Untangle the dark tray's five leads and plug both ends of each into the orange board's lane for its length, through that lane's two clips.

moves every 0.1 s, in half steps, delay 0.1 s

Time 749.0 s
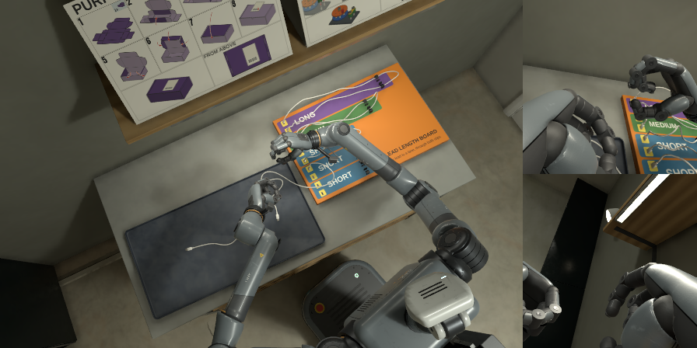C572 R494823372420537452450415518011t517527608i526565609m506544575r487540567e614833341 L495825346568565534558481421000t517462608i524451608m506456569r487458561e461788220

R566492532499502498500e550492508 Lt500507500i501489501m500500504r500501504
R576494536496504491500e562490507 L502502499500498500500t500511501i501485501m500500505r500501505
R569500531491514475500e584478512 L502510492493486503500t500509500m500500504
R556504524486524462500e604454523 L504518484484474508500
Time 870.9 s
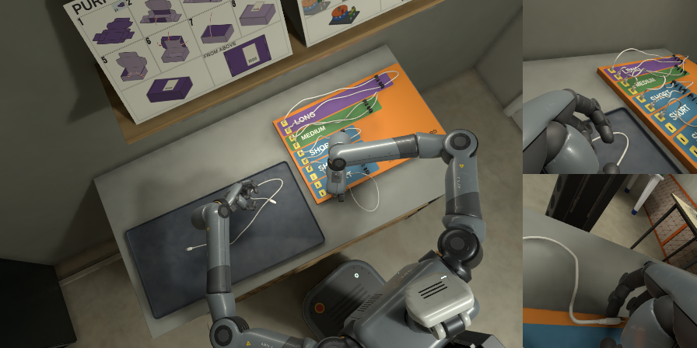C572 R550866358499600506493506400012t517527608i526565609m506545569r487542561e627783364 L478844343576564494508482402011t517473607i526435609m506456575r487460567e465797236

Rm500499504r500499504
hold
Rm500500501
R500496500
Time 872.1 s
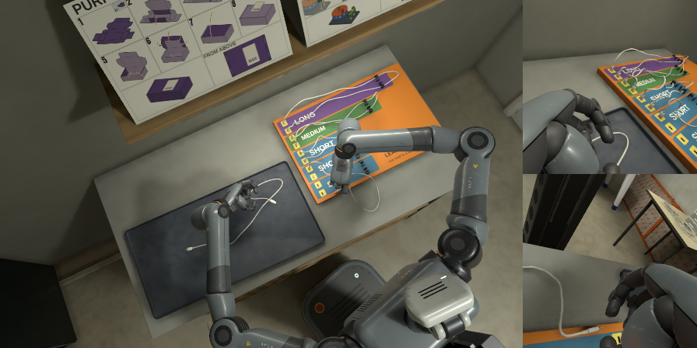C572 R553848362501600501475501403010t518528608i526565609m506544575r487540567e635775363 L478844343576564494508482402011t517473607i526435609m506456575r487460567e465797236

R529458542481560495500
R529458544482560496500
R528462546482558496500
R528466546482558496500t500498500i500502500
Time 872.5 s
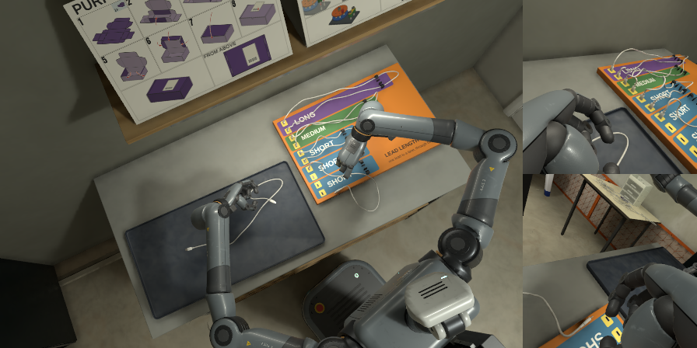C572 R559839371501599486435490425010t518528608i526565609m506544575r487540567e645770359 L478844343576564494507482402011t517473607i526435609m506456575r487460567e465797236

R528470548482558496500
R525474549482560496500
R522480546482560496500
R518484543484558496500
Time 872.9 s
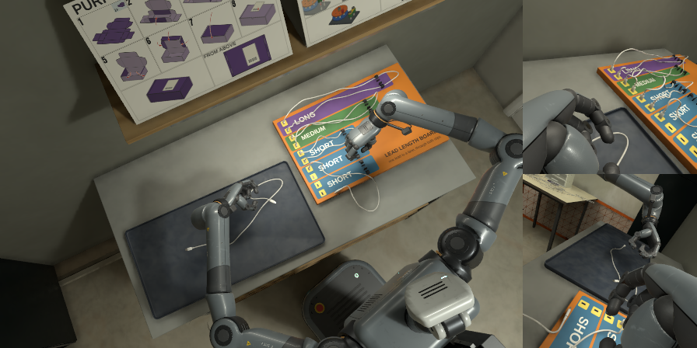C572 R565832381495596474408485463013t518526608i526567609m506544575r487540567e654766354 L478844343576564494507482402011t517473607i526435609m506456575r487460567e465797236

R518488545484558496500
R518492545482558496500
R518494547482560496500
R518496547484560496500
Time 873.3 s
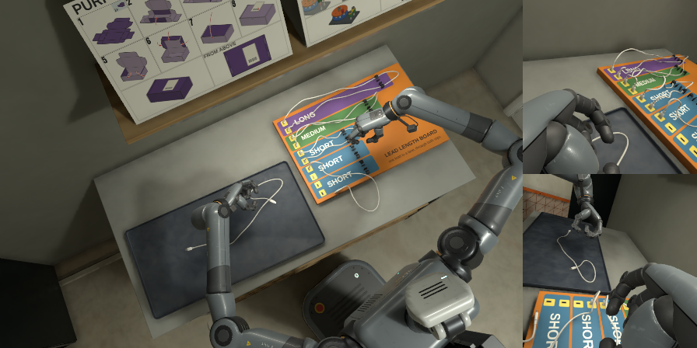C572 R568830389485593467401485502013t518526608i526567609m506544575r487540567e660763350 L478844343576564494508482402011t517473607i526435609m506456575r487460567e465797236

R516498547484558496500
R516498547482558496500
R516498547482558496500
R514498544484556496500
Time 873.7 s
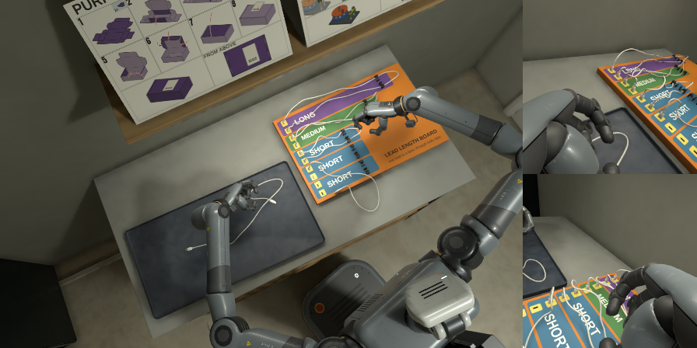C572 R572829401470588464415493552013t518526608i526567609m506544575r487540567e663760346 L478844343576564494508482402011t517473607i526435609m506456575r487460567e465797236

R510498535488544497500
R509496525492532498500
R505498514496518499500
hold
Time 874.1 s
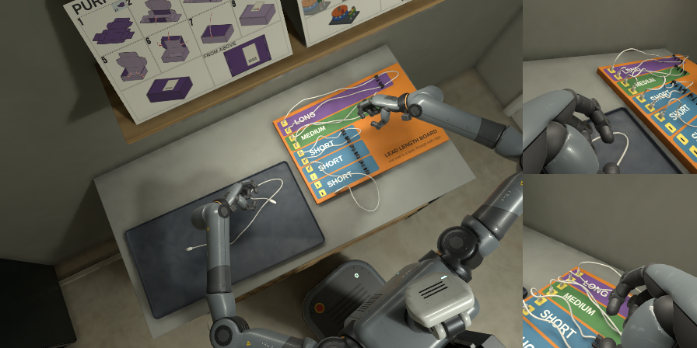C572 R574828408461586467434499575013t518526608i526567609m506544575r487540567e665759344 L478844343576564494508482402011t517473607i526435609m506456575r487460567e465797236

hold
hold
L526494496498494510500t500499500i500501500
L557490493495488521500t501496499i500504499m500500498r500500498
L587484490492482533500t500499500i500501500m500499500r500500499
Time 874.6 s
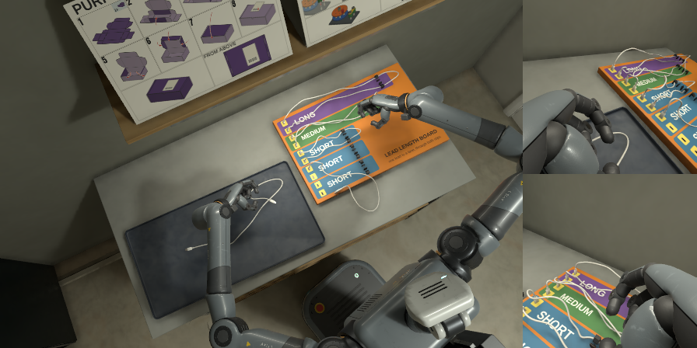C572 R574828409461586467435499576013t518526608i526567609m506544575r487540567e666759343 L480844343575566495510481402010t517473607i526435609m506456575r487460567e464796234

L606480486489476538500m500500501r500500501
L618482489488476540500m500500501r500500501
R500500500 L618486497490476541500
L616494507490474541500
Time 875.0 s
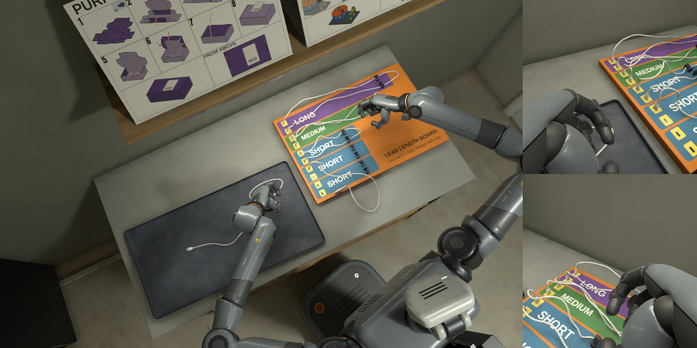C572 R575828408461586467435499576013t518526608i526567609m506544575r487540567e666759344 L500841340554584499530480407009t517471607i525436609m506456575r487460567e461784230

L615500517492474543500
L612506529492474543500
L609512536490474543500
L603520541490474543500
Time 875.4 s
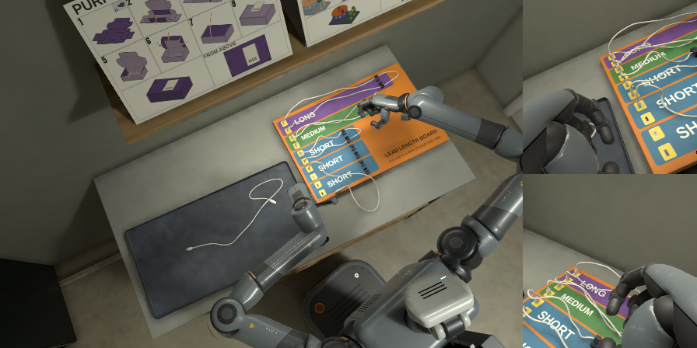C572 R574828408461586467435499576013t518526608i526567609m506544575r487540567e666759343 L524841344524597501553487416009t517472607i525436609m506456575r487460567e467787252

L599526542490474543500e621500642
L579534531492480533500e611500604
L553544519495488519500
L525548508498496508500
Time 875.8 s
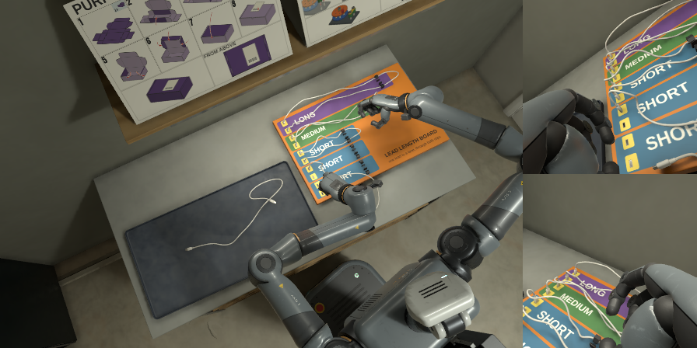C572 R575828409461586467435499576013t518526608i526567609m506544575r487540567e666759343 L543846351498600496568499427009t517472607i525436609m506456575r487460567e491787281

L506544501
L498528500
hold
L502502500
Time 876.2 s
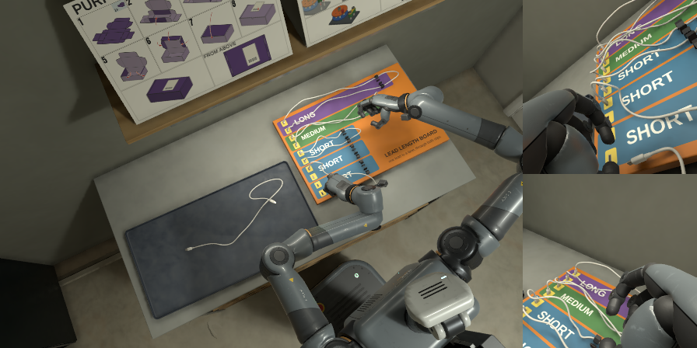C572 R574828408461586467435499576013t518526608i526567609m506544575r487540567e666759343 L547856353492600495571502429009t517472607i525436609m506456575r487460567e497791284

hold
Lt500498500i500501500
L500508500502494499500i500502499
L501518502505486497500t500499500i500501500
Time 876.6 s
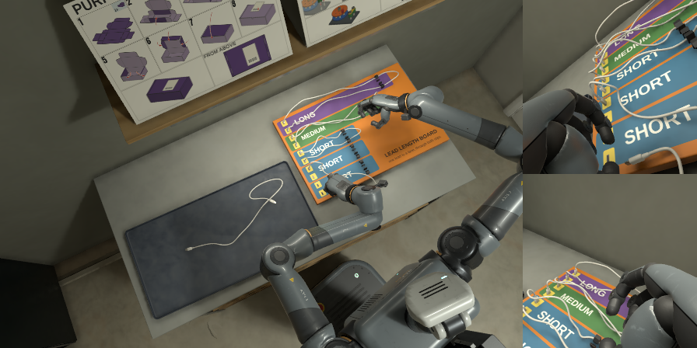C572 R574828408461586467435499576013t518526608i526567609m506544575r487540567e666759343 L547856353492600495571502429009t517471607i525436609m506456575r487460567e497792284

L503524505505482497500t500498499i500502499
L501524506503482495500t501495498i500504498m500500497r500500497
L501522504503488497500t501493497i500507497
L500520500502494499500t500501501i500498501m500500501r500500501
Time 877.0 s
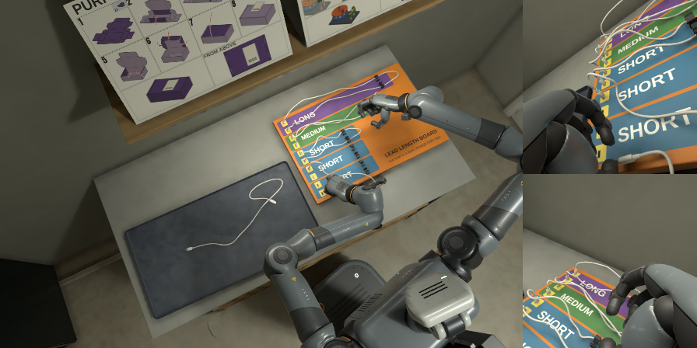C572 R575828408461586467435499576013t518526608i526567609m506544575r487540567e666759343 L548861354495600497579502438005t518469607i525439608m506456574r487460566e499796284

L500522498t499504502
L500522500
L500514500
hold
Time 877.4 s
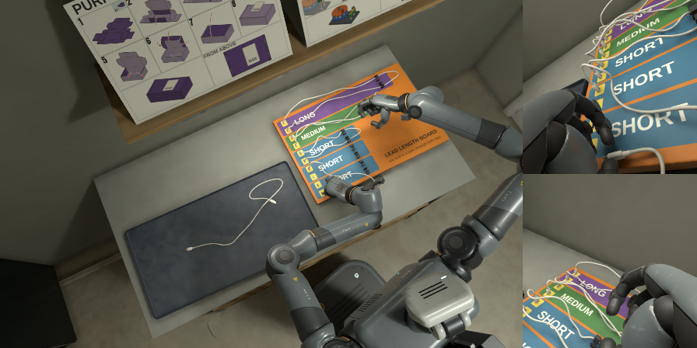C572 R574828408461586467435499576013t518526608i526567609m506544575r487540567e666759343 L548865354496600497580502440006t517469607i525438608m506456575r487460567e501798284

hold
Lt500497500i500501500
Lt500493500i499504500
Lt500494500
Li499504500
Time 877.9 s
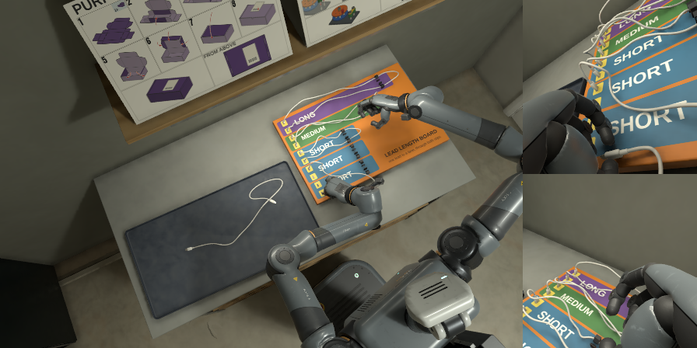C572 R574828408461586467435499576013t518526608i526567609m506544575r487540567e666759343 L548866354496600498580502440004t517468608i525438609m506456575r487460567e501799284

Li499505500
Lt500499500
Lt500498500i500505500
Lt500501500i500501500
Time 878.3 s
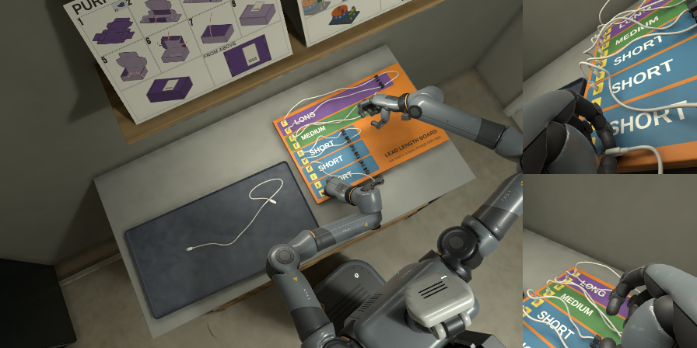C572 R574828408461586467435499576013t518526608i526567609m506544575r487540567e666759343 L548866354496600498580502440000t517464608i525444609m506456575r487460567e501799284

Lt501497498i500503498m500500499r500500499
Lt501493496i499506496m500500497r500500497
Lt502489494i499509494
Lm500500497r500500497
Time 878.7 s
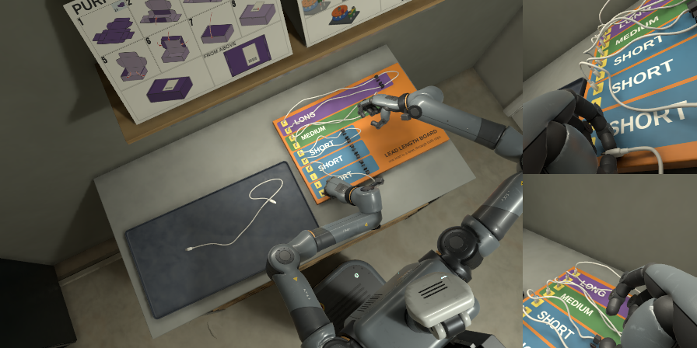C572 R574828408461586467435499576013t518526608i526567609m506544575r487540567e666759343 L548866354496600498580502440000t517463607i525446608m506456574r487460566e501799284

Lt502490495i499510494m500500497r500500497
Lm500500497r500500497
Lm500500497r500500497
Lm500500497r500500497
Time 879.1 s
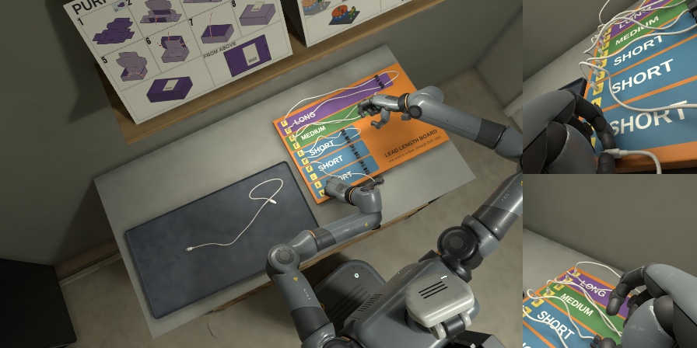C572 R574828408461586467435499576013t518526608i526567609m506544575r487540567e666759343 L548866354496600498580502440000t516462606i525446608m506456570r487460562e501799284

R498500500
R493502496500498498500 Lm500500497r500499497
R483506492502496499500
R474508488504492499500 Lt503491496m500500497
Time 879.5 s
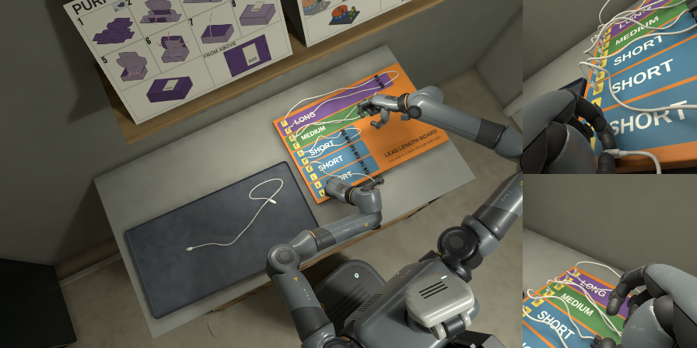C572 R574828408462586467434499575013t518526608i526567609m506544575r487540567e665759344 L548866354496600498580502440000t516462606i525446608m506456567r487459559e501799284

R467512482506490501500 Lr500499499
R458514478506490501500
R453514472508488502500e492528515
R448512467507488506500e497536512
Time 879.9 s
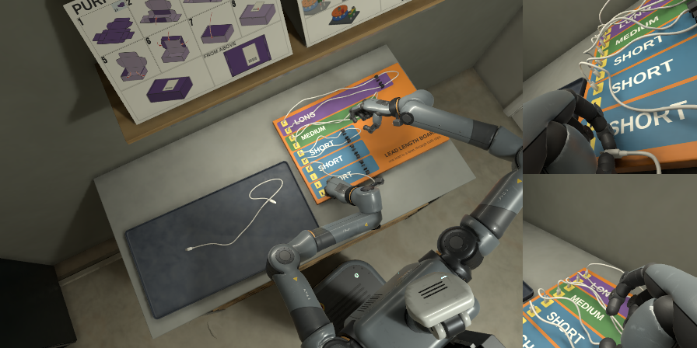C572 R567831405464587468429497571013t518526608i526567609m506544575r487540567e663761346 L548866354496600498580502440000t516462606i525446608m506456564r487458557e501799284

R449514463506488508500e498536510
R447506463508488510500e498540510 Le501490504
R449502463509490514500e505546503
R455496465508492516500e506550501
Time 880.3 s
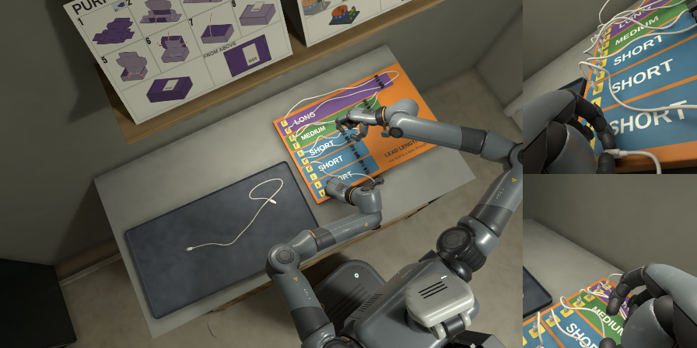C572 R555834397462587469423489563013t518526608i526567609m506544575r487540567e663769349 L548866354496600498580502440000t516462606i525446608m506456564r487458557e501798284

R464488471508496518500e514550493
R473480477508498520500e515548489 Le500500500
R481476483508500520500e518546484 Le500500500
R492472490508504518500e521542480
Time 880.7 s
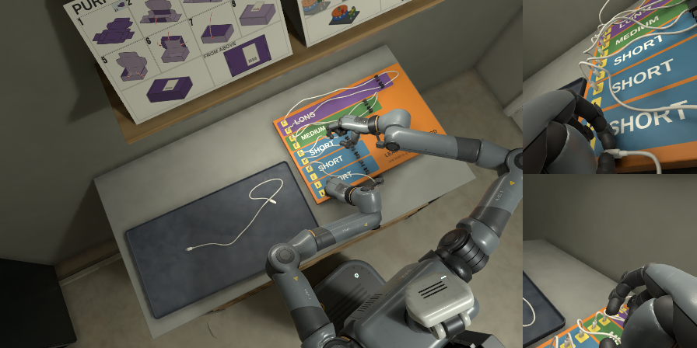C572 R546831391452584473423475559013t518526608i526567609m506544575r487540567e665780348 L548866354496600498580502440000t516462606i525446608m506456564r487458557e501797284

R501470494508506518500e522540476
R508470500508506516500e522532476
R511474505509506514500e520526478
R511478505505506512500e515524481
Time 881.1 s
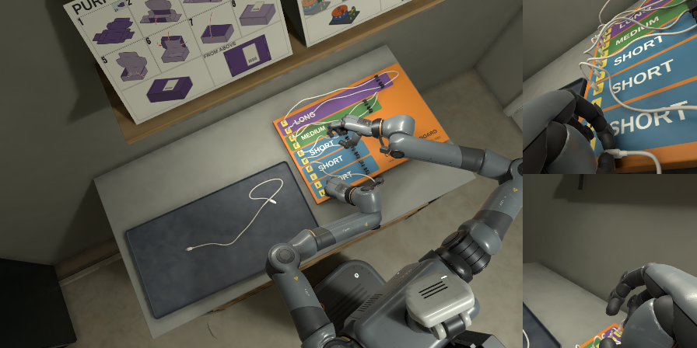C572 R546825390441578480429462559013t518526608i526567609m506544575r487540567e670788343 L548866354496600498580502440000t516462606i525446608m506456564r487458557e501797284

R509482504504504507500e512518484
R507488504503502505500e509510490
R504492501501502502500e506506493
Re503502497
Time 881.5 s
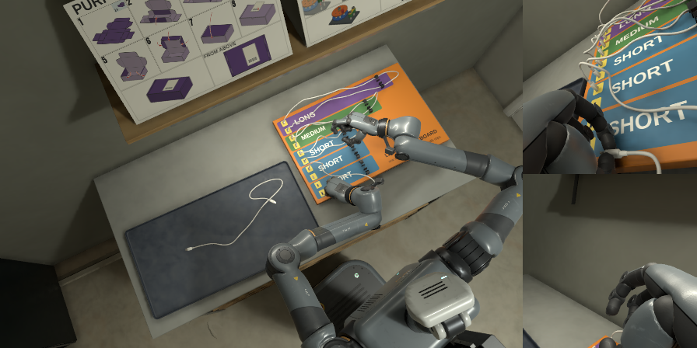C572 R548821391436575485434455560013t518526608i526567609m506544575r487540567e673792339 L548866354496600498580502440000t516462606i525446608m506456564r487458557e501797284

R500500500
hold
hold
L500476500
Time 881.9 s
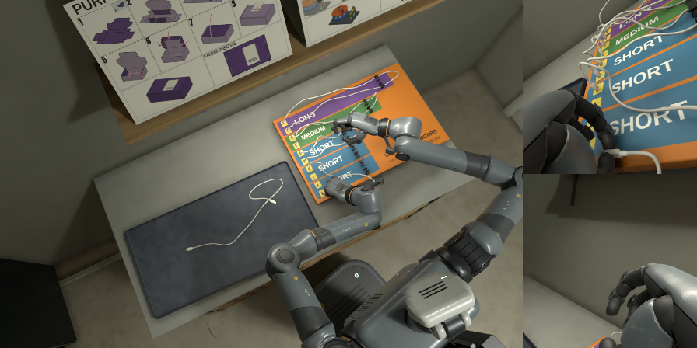C572 R548820392435575486434455560013t518526608i526567609m506544575r487540567e673792339 L548866354496600498580502440000t516462606i525446608m506456564r487458557e501797284

L498450500
L494438501502498500500
L489440502509498498500
L481446502528494494500
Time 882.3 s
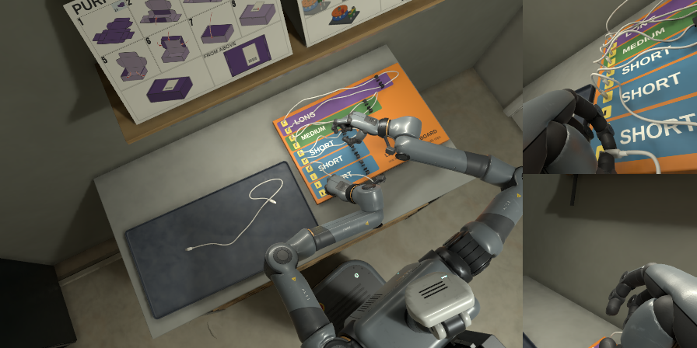C572 R548820392435575486434455560013t518526608i526567609m506544575r487540567e673792339 L548859354496600498580502440000t516462606i525446608m506456564r487458557e499794284

L471452501547490491500
L463454501557486487500
L460456503559486485500e447504455
L460460505560486488500e455506456
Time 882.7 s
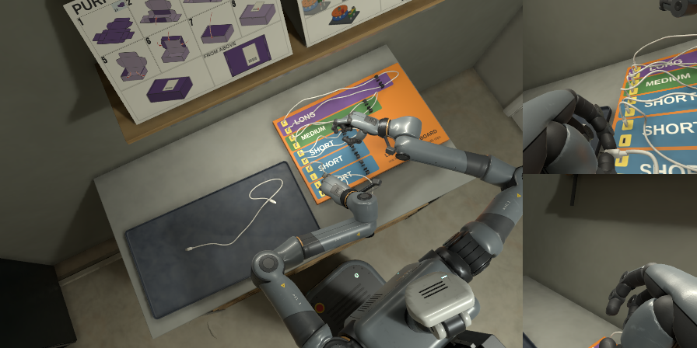C572 R548820392435575486434455560013t518526608i526567609m506544575r487540567e673792339 L542846356502596529585514449000t516462606i525446608m506456564r487458557e489794277

R499500498 L459464509560486488500e463518456
R483502486 L461470509561486486500e473552448
R466502471 L461474509561486486500e487582441
R455500463 L458476511560486488500e502596439
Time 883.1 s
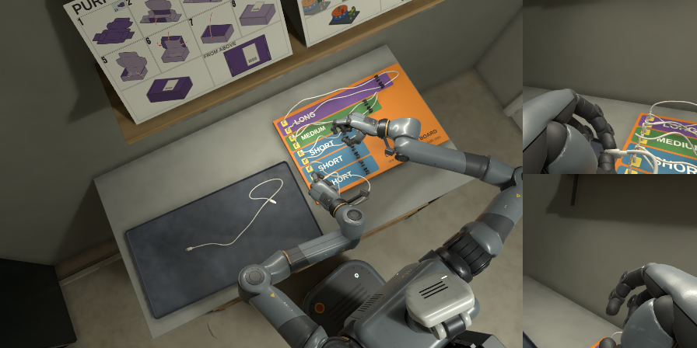C572 R547820390435575486434455560013t518526608i526567609m506544575r487540567e672793339 L533837359506573568591524467000t516462606i525446608m506456564r487458557e480799267

R452500462501502502500 L457478515560486488500t504491497i499510493m500499499r500499499e516594442
R452500462 L457482515560486488500e527588449
R455500463 L461482516559486487500e537584455
R459500466 L470486513548490489500e550582461
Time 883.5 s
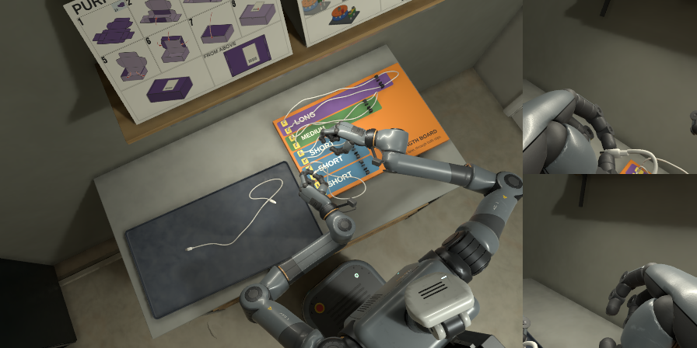C572 R536821382435575486435454561013t518526608i526567609m506544575r487540567e666808339 L524830362502536593596525488000t517461606i525446608m506455563r486457556e483818255

R466500471 L479492509534492494500e562582457
R481500483 L487498503519494498500e546554470
R495500495 L496502499506498499500e519520488
L500500500
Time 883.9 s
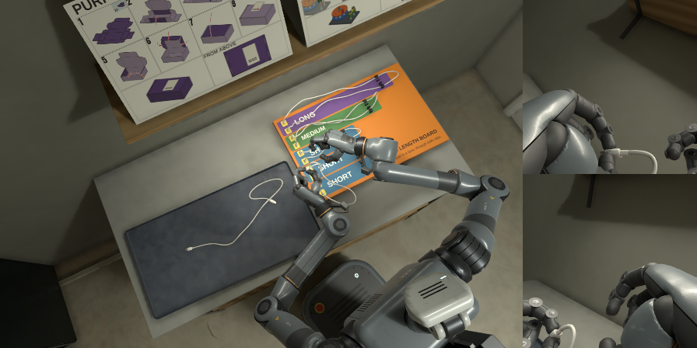C572 R529821376435575486435454561013t518526608i526567609m506544575r487540567e660816339 L519827364498511599598521500000t517461607i525446608m506455563r486457556e493833247

hold
hold
hold
hold
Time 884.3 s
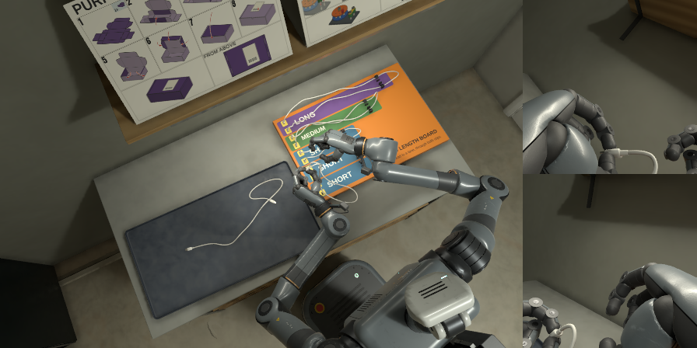C572 R529821376435575486435454561013t518526608i526567609m506544575r487540567e659817339 L519827365498510599598521500000t517461607i525446608m506455563r486457556e494834247

hold
hold
hold
L500500500
R497502493498500500500t500501500
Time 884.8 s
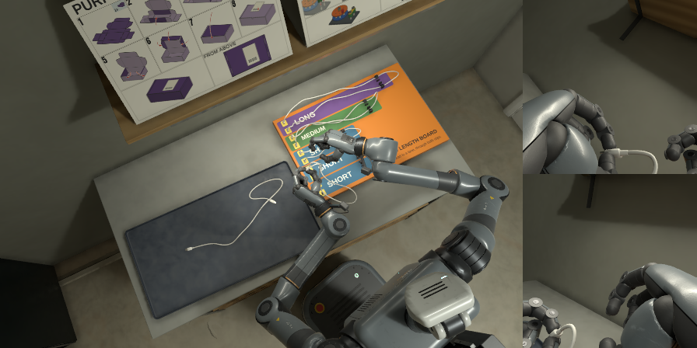C572 R529821376435574486435454561013t518526608i526567609m506544575r487540567e659817339 L519827365498510599598521500000t517461607i525446608m506455563r486457556e494834247

R488506481496498499500t500504499i500497499m500500499r500500499
R479508468496498499500t500501500i500499500m500499500r500501500
R477510466t500503499i500497499m500500499r500500499
R479508466t500499500i500500501m500500501r500500501
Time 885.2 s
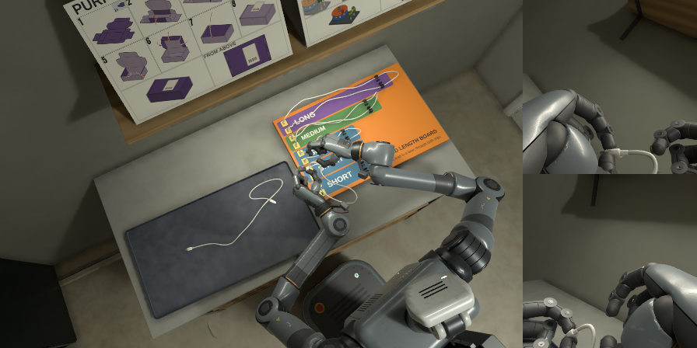C572 R526823372435574484434456561010t518528607i526566608m506543575r487540566e657819339 L519827365498511599598521500000t517461607i525446608m506455563r486457556e494834247

R485504468
R490500475t500498501 Lt502490495i499510494
R495500486
Rt500498501
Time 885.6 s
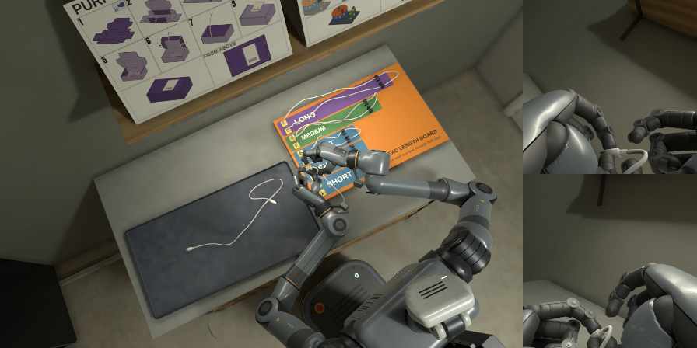C572 R523824366435575484434456561010t517528607i526565609m506544575r487540567e654824337 L519827364498510599598521500000t517461607i525446608m506455563r486457556e493834247

hold
hold
hold
hold
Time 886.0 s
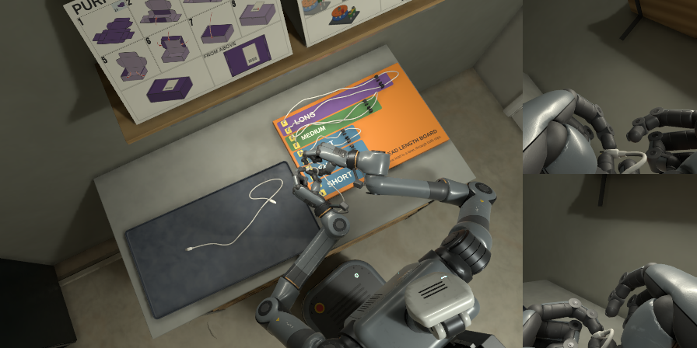C572 R523824366435575484434456561012t517526608i526565609m506544575r487540567e654825337 L519827364498510599598521500000t516461606i525446608m506455563r486457556e493834247

Rt501500500
R498502500498504500500t501505500i500496500
R494508501495510503500t501504499i500497499m500500499r500500499
R490512500495516505500t500501500i500499500r500500499
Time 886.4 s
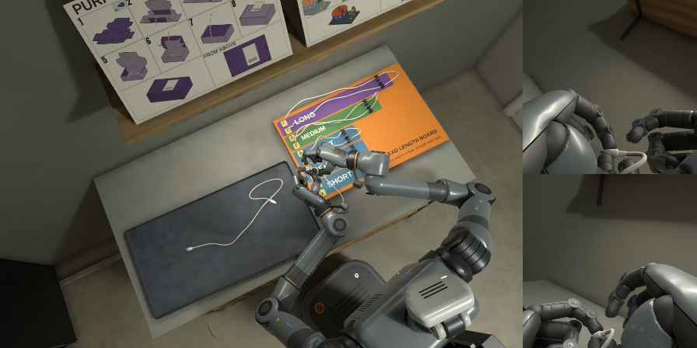C572 R523824366435574484435457563010t517528608i525564609m506544575r487540567e653825336 L519827365498511599598521500000t516461606i525446608m506455563r486457556e493834247

R490512500495516505500t500500499i500498499
R492510498495514503500t501507497i499493497m500500498r500500498
Rt501503500i500499500m500500501r500500501
R496506499t501505499i500497499m500500499r500500501
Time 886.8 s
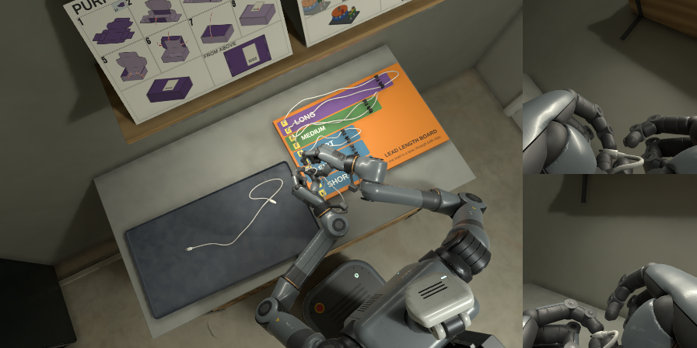C572 R521826366432572488443457570008t517528607i525561608m506544574r487540566e649833330 L518827364498511599598521500000t514460606i525446608m506455563r486457556e493834247

Rt501499501i500502502m500500501
Rt501504499i500497499m500500499r500500499
Rt501500500i500501501m500500501r500500501
Rt501502501i500496501r500500501
Rt501500500r500500501
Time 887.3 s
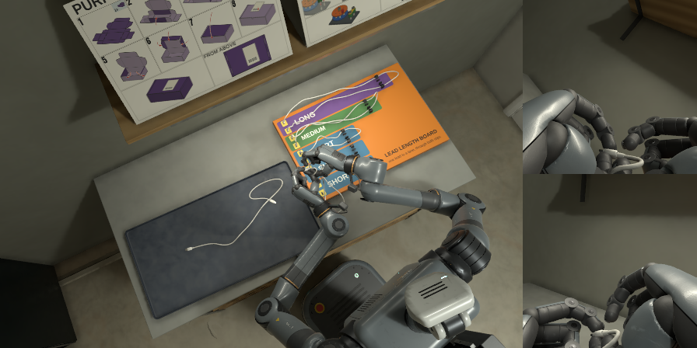C572 R521826366432572488443458570006t517529607i525559608m506544574r487540567e649834330 L518827365498511599598522500000t514459606i525446608m506455563r486457556e493834247

Ri500496500
Rt501500500i500495500
Ri499495500
Ri499495500
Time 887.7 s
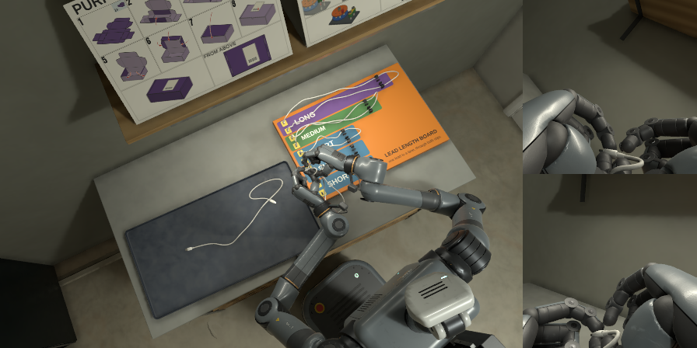C572 R521826366432572488443458570003t517529607i525554609m506544575r487540567e649834330 L518827365498511599598522500000t514459606i525446608m506455563r486457556e493834247

Ri499495499
Rt501502500i500498499
Rt501509497i499493495m500500498r500500498
Rt502516494i499488491m500500497r500500497
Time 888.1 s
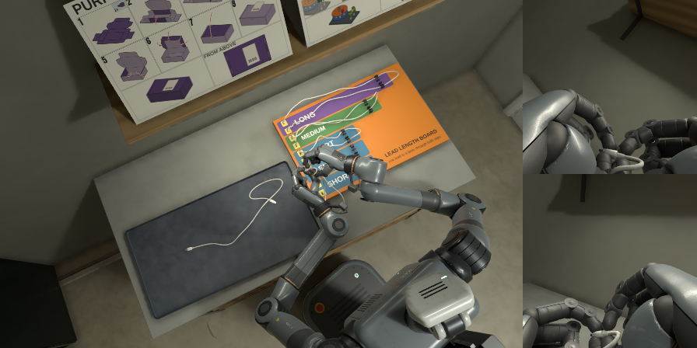C572 R521826366432572488443458570001t517529608i524550609m506544575r487540567e649834330 L518827365498511599598522500000t514459606i525446608m506455563r486457556e493834247

Rt503519492i499485489
Rt503519492m500500497r500500497
Ri499486489m500500497r500500497
Ri499485489m500500497r500500497
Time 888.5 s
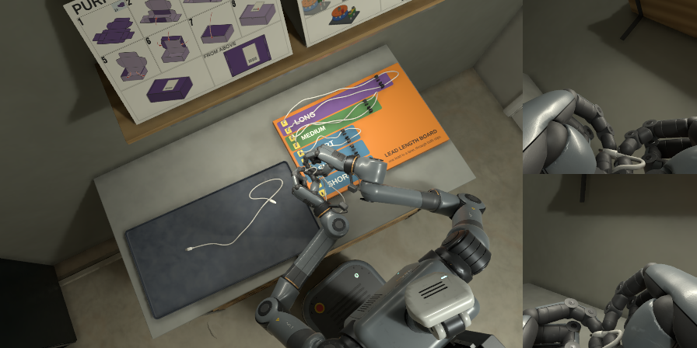C572 R521826366432572489443457571000t516532607i524548608m506544571r487540564e649834330 L518827365498511599598521500000t514459605i525446608m506455563r486457556e493834247

Rt504518492i499485488m500500497r500500497
Rm500500497r500500497 Lt505493497i499510494m500500501r500500501
Rm500500497 Lt504499499i500503497m500501504r500502504
Rm500500497r500501497 Lt504509502i501494500m500499507r500503507
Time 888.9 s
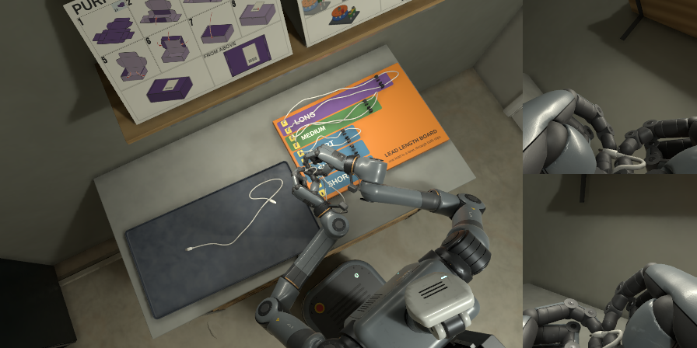C572 R521826366432572489443457571000t516532607i524548608m506544567r487540560e649834330 L518828365498511599598521500000t514459605i525446608m506455564r486457556e493834247

Lt503513503i501489501m500501509r500504508
Rm500501498 Lt503514503i501489501m500500506r500501507
Rt505517492m500501498r500501499 Lt503513502m500501505
Rt505511495i499490491 Lt503509501i500498500
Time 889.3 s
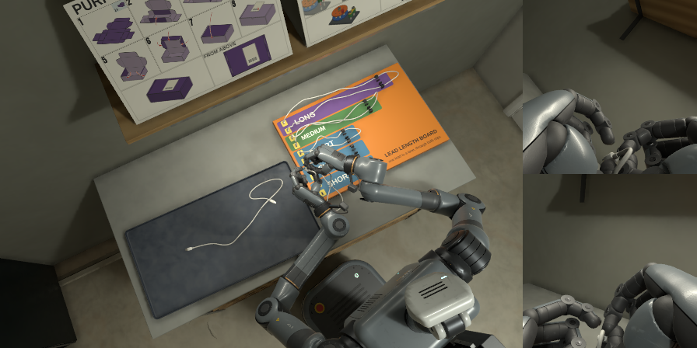C572 R521826366432572489443457571000t515541604i524542605m506545564r487541557e649834330 L518827364498511599598521500008t516470608i526435609m506456573r487460565e493834247

Ri499491493r500501499
Lt503505501i500501500
Rt506510496 Lt504503500
Rt506506498i500498497
